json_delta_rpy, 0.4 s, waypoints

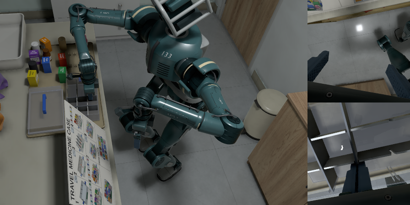R 404 -129 843, -1 0 -100, -42 -91 0, 2. L 381 268 1022, 0 0 -100, -72 -69 0, 110. Base. Camera 783 780 2008, -42 -48 -77, -82 57 9

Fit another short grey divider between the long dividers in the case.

{"right": {"position": {"x": 0.0, "y": -0.1, "z": -0.2}, "rotation": {"roll": 0.4, "pitch": 0.3, "yaw": 0.0}, "grip": 0.13}, "left": {"position": {"x": 0.1, "y": 0.0, "z": 0.0}}}
